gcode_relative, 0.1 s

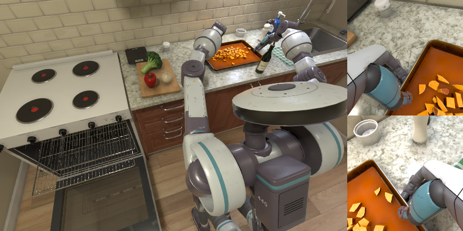R 930 -674 939, 18 61 -77, 57 -71 -42, 12, tips 22 42 153, 29 82 155, 6 68 154. L 957 -232 936, -1 -34 -94, -58 -76 28, 16, tips 21 -41 153, 29 -82 155, 6 -73 155. Camera -22 365 1633, 58 -20 -79, -32 -95 1

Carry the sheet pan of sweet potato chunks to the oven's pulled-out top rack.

T1 G91 G1 X0.1 Y1.5 Z-0.1 A0.0 B0.0 C0.0 S5.1
T1 M100 (thumb) 0.1 1.1 0.0
T2 G91 G1 X0.4 Y-0.9 Z0.1 A0.0 B0.0 C0.0 S10.0
T2 M100 (thumb) -0.3 -1.1 0.0
T2 M100 (middle) 0.0 1.8 -0.1
